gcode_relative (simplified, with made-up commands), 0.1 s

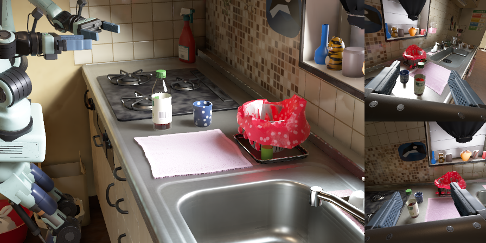R 165 -338 355, 99 13 -7, 13 -99 6, 94. L 278 1 313, 59 -81 -7, -81 -58 -9, 94. Camera 11 -2014 706, 24 91 -34, 96 -26 -2

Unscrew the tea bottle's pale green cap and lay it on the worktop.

T1 G91 G1 X1.4 Y0.5 Z-0.4 A-0.1 B0.3 C0.3 S94.0
T2 G91 G1 X0.2 Y-0.7 Z-1.1
